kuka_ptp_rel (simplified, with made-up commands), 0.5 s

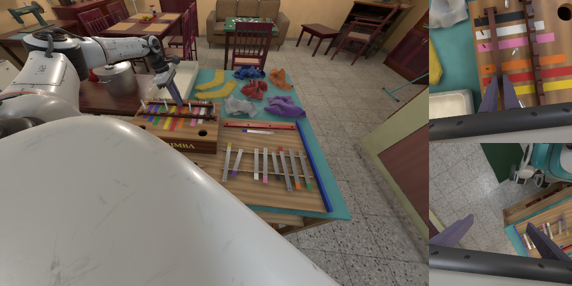R joints 6 135 27 104 -36 103 -150, 303 -319 496, 0 0 -100, 0 100 0, 128. L joints 97 74 -112 57 -65 73 -76, 466 592 140, 16 -21 -96, -80 -59 0, 13. Torso joints 381. Base. Head 42 52. Camera 126 50 584, 46 41 -78, 67 -74 0

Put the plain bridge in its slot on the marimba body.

L: PTP_REL {A1 -0.14, A2 -0.20, A3 0.04, A4 -0.54, A5 0.33, A6 0.26, A7 -0.35}
L: GRIP(27.8)
